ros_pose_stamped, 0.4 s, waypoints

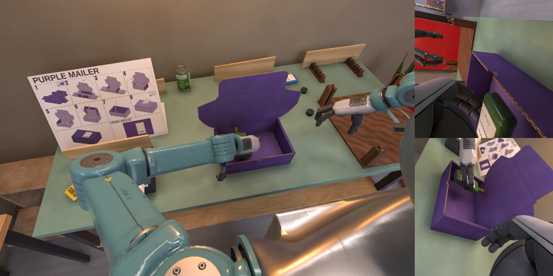R 436 -250 953, 7 -5 -100, 58 82 0, 83, tips 15 -3 125, 21 95 126, 4 96 125. L 472 46 885, 61 0 -79, 1 100 0, 53, tips 15 -13 124, 21 -80 125, 4 -80 125. Base. Camera 65 220 1517, 59 -8 -81, -18 -98 -4
right_pose: {position: {x: 0.4365, y: -0.2498, z: 0.9528}, orientation: {x: 0.302, y: 0.952, z: -0.014, w: 0.041}}
right_gripper: {position: 0.0834}
right_thumb: {thumb_x: 0.0152, thumb_y: -0.0026, thumb_z: 0.1245}
right_index: {index_x: 0.0214, index_y: 0.0955, index_z: 0.1256}
right_middle: {middle_x: 0.0042, middle_y: 0.0960, middle_z: 0.1251}
left_pose: {position: {x: 0.4719, y: 0.0464, z: 0.8853}, orientation: {x: 0.003, y: 0.946, z: 0.001, w: 0.324}}
left_gripper: {position: 0.0526}
left_thumb: {thumb_x: 0.0149, thumb_y: -0.0126, thumb_z: 0.1244}
left_index: {index_x: 0.0208, index_y: -0.0799, index_z: 0.1252}
left_middle: {middle_x: 0.0038, middle_y: -0.0804, middle_z: 0.1255}
base: {forward: 0.0000, left: 0.0000, turn_left: 0.000}

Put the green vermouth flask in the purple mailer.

right_pose: {position: {x: 0.4364, y: -0.2497, z: 0.9528}, orientation: {x: 0.301, y: 0.953, z: -0.014, w: 0.041}}
right_gripper: {position: 0.0835}
right_thumb: {thumb_x: 0.0150, thumb_y: -0.0026, thumb_z: 0.1245}
right_index: {index_x: 0.0208, index_y: 0.0953, index_z: 0.1255}
right_middle: {middle_x: 0.0041, middle_y: 0.0961, middle_z: 0.1251}
left_pose: {position: {x: 0.4717, y: 0.0477, z: 0.8304}, orientation: {x: 0.004, y: 0.946, z: 0.000, w: 0.325}}
left_gripper: {position: 0.0378}
left_thumb: {thumb_x: 0.0160, thumb_y: -0.0333, thumb_z: 0.1214}
left_index: {index_x: 0.0203, index_y: -0.0661, index_z: 0.1233}
left_middle: {middle_x: 0.0040, middle_y: -0.0728, middle_z: 0.1242}
